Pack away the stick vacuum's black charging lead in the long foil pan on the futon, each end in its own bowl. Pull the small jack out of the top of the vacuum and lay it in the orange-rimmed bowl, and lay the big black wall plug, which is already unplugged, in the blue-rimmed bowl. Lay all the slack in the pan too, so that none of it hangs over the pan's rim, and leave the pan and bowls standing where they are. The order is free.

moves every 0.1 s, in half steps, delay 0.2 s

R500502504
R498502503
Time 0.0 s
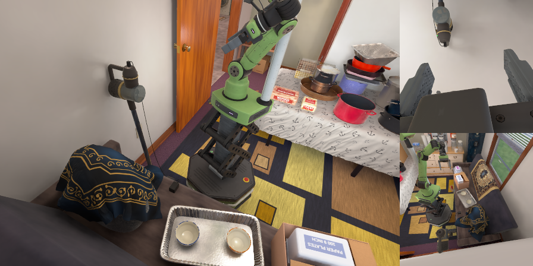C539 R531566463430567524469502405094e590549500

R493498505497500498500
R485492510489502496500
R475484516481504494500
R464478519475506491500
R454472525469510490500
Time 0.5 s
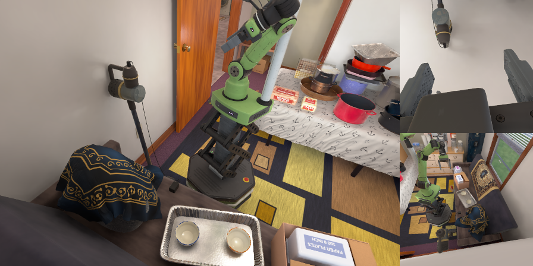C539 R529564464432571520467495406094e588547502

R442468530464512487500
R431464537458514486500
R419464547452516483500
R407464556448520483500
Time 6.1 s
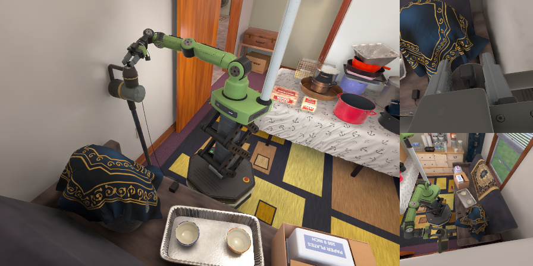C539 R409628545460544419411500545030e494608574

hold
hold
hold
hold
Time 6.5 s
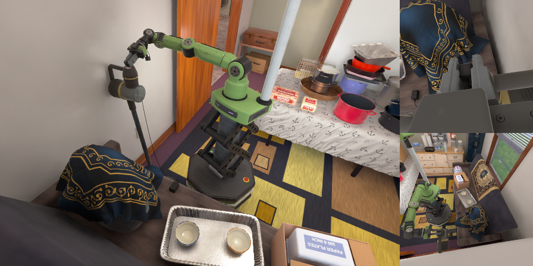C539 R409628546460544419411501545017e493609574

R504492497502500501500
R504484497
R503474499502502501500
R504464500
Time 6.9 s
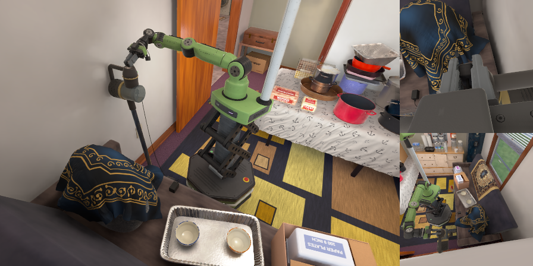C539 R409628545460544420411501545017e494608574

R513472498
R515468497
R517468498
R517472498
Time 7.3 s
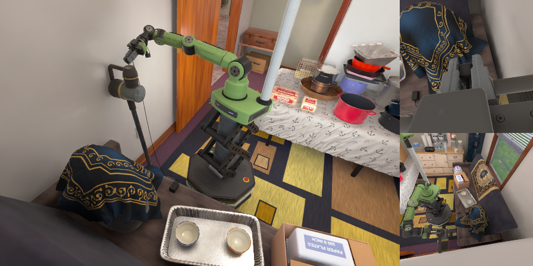C539 R410621545459544420411500546017e496603576

R513484498
R507494499
hold
hold
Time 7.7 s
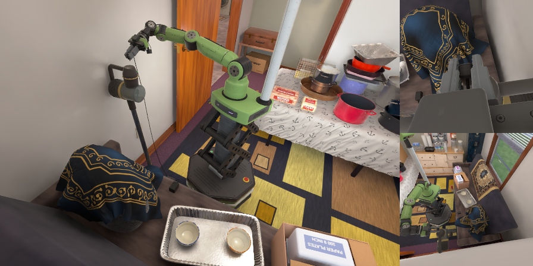C539 R412617545459544420411500546017e498599577

hold
hold
hold
hold
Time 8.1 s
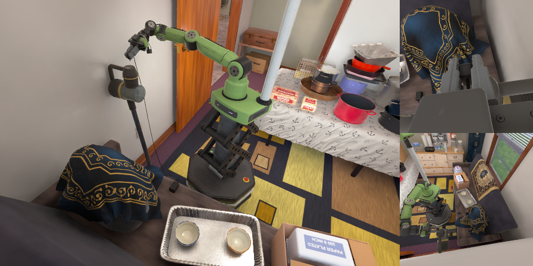C539 R411617545459544420411500546017e498599577

R506500497
R519498486504500500500
R539496471510498499500
R563492453514498496500
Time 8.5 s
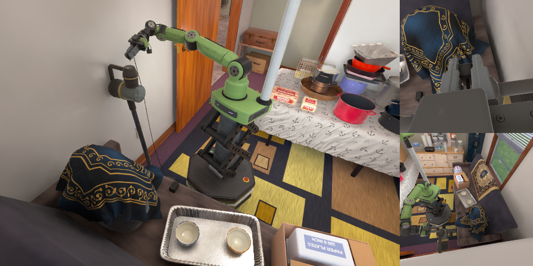C539 R412617544459545421411499546017e499597579

R580492439516498495500
R591492431519498495500
R594494429520498493500
R594494429520498493500e566398452
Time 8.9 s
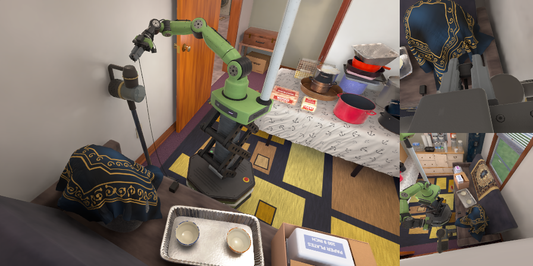C539 R424615534461553425411497545017e512574578

R593494428520498493500e565410445
R592494430521498491500e564420435
R592494430521498491500e563428427
R592494430520498493500e565436424
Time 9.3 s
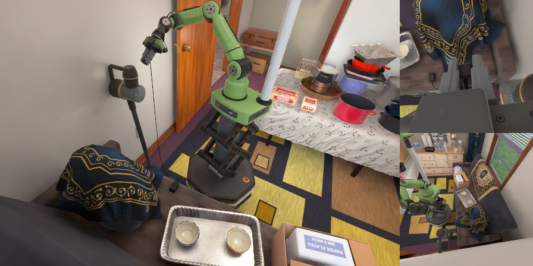C539 R443613519464565433410495544017e525554567

R590490429519496495500e568444423
R588490428519496495500e566454422
R585490426517498494500e565462424
R582488422513498493500
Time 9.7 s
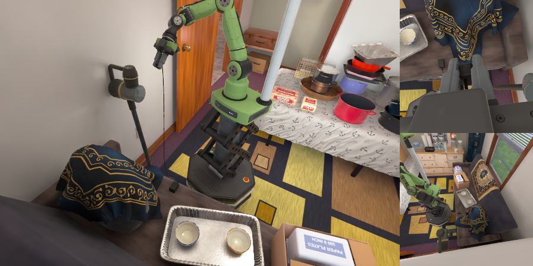C539 R461611504468576443409493542017e539542551

R581486419510496494500
R577484419507496495500
R576482416506496497500
R573482414505496496500
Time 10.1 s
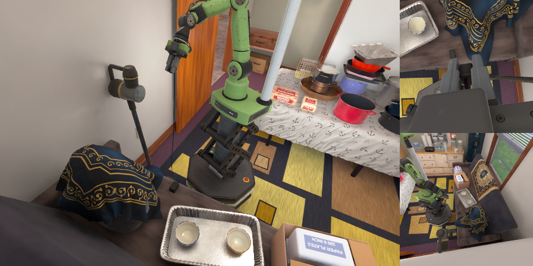C539 R479608485472582451408493539017e551537536

R569482412
R566480411499496497500
R562478409497496498500
R559476407495496497500
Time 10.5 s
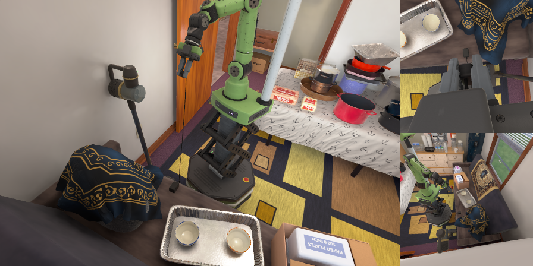C539 R492604469475584452408493538017e560537527

R557478406492496498500
R553476404489496499500e447502521
R550472406488496498500e421508518
R546468404487496499500e421514495
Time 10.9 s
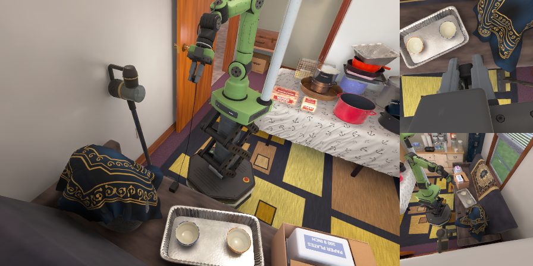C539 R506599446478582448406497535017e556537528

R547472398487494499500
R546474395484494500500
R546472395479496500500
R544468396478496502500
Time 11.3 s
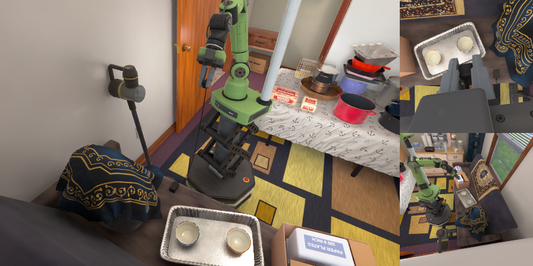C539 R514593428481578441405501532017e541540523

R542466395478496502500
R540466394477494501500
R539466396477494501500
R538464398477494501500
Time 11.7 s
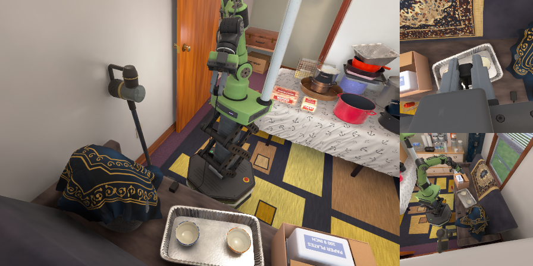C539 R523587405482569430404505529017e538545508

R539464396477496501500
R539464396477496501500
R538462398478496502500
R536464401478496502500
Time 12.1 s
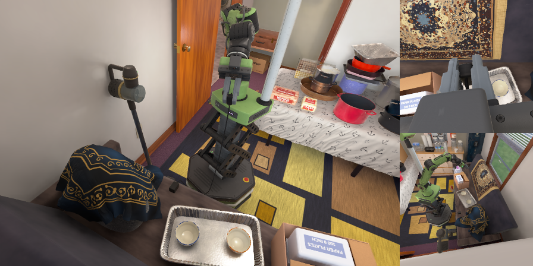C539 R532579380485556419403510524017e541553491

R534466409478496502500
R525472429481496501500
R517478452486496501500
R507486479
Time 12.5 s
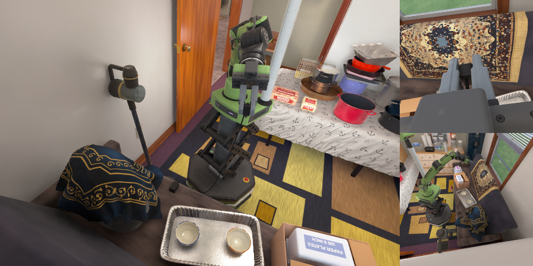C539 R538574362487547413403512520017e552566473

R504494497
hold
hold
hold
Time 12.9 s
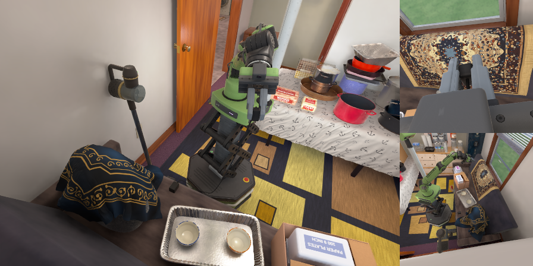C539 R540571357488543410403513519017e557571468

hold
hold
R501504507e507508495
R501512507e507516495
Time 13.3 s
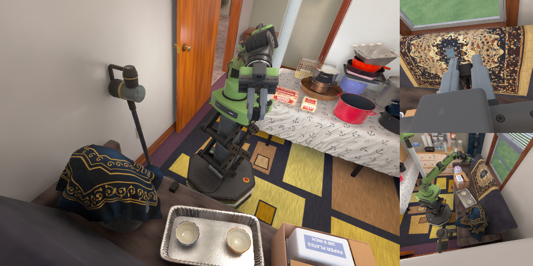C539 R540572357488543410403512519017e556571468

R501524507e504526497
R500536509e502534501
R500546509e498536503
R500552509e493532508
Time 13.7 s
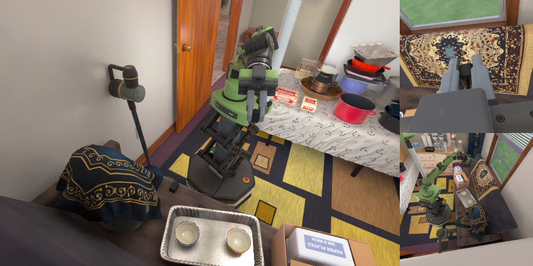C539 R540576357488543410403512519017e557576467

R500552509e493534508
R501546507e501540503
R501544507e503544499
R501544507e503544499
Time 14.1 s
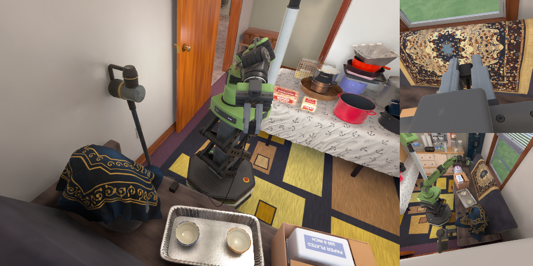C539 R540585357488543410403512519017e556583468

R501548507e503544499
R501544507e503542499
R501542507e504542500
R501542507e504544500
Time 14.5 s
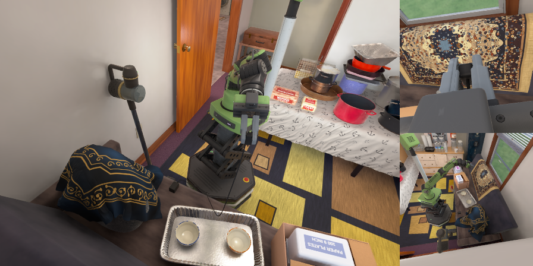C539 R540595357488543410403513519017e556592468

R501546507e503546499
R501546507e503544499
R501546507e502542501
R498546508e503544499
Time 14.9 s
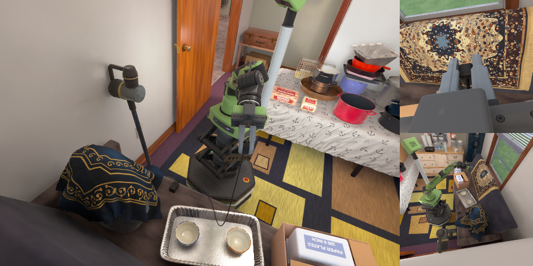C539 R540604357488543410403512519017e556601468

R499546506e503544499
R501544507e503542499
R501540507e504542500
R501542507e504544500
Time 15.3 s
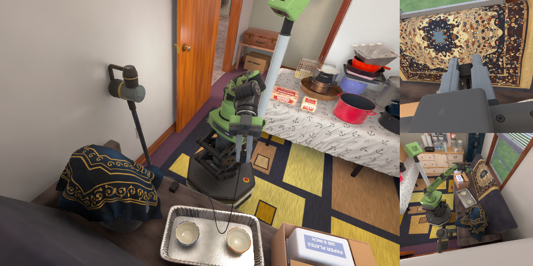C539 R540613357488543410403512519017e556610468

R501540507e508548498
R501534507e513552493
R502520505e510536494
R502510505e505514498
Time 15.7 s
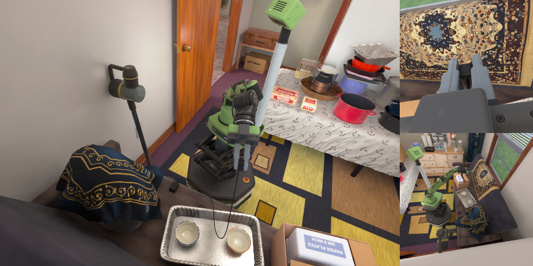C539 R540620357488543410403512519017e557620468

hold
hold
hold
hold
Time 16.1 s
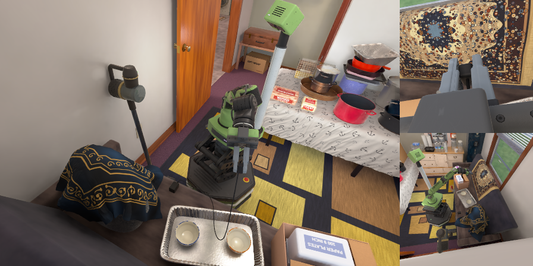C539 R540621357488543410403512519017e557622468

hold
hold
R486522508503502502500
R469542510505502503500
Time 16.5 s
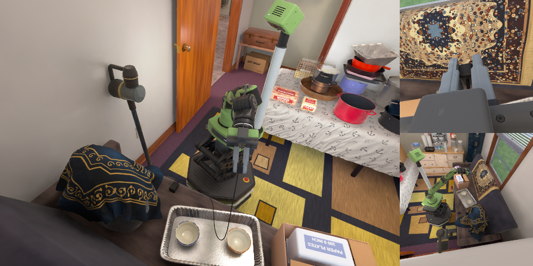C539 R540622357488543410403512519017e557622467

R452564512510504503500
R439578514514504503500
R435592514518504505500
R432594515518506505500
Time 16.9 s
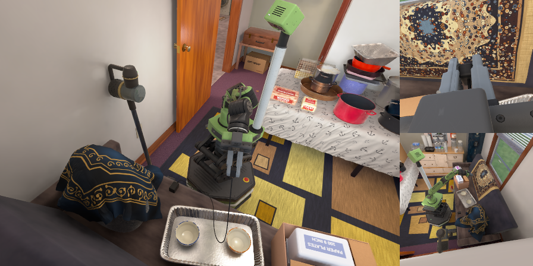C539 R531633359485548414403509522017e549621469

R434594516518506505500
R440598517518506505500
R458604518519504503500
R481610522521504500500
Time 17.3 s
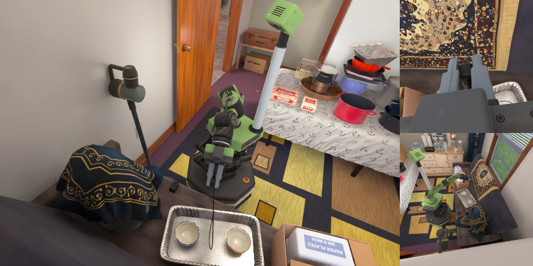C539 R519650361481557420403503526017e541625469

R511610522523502496500
R538606523522502494500
R561596522521500491500
R572586522519500490500e521522482
